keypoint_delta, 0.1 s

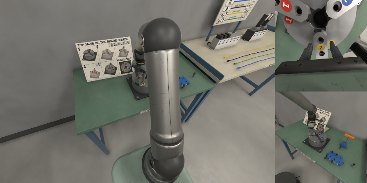R 20 549 593, 0 100 0, 78 0 -63, 50. Camera 1486, 0 77 64, 100 0 0

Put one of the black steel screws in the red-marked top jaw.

R500499500
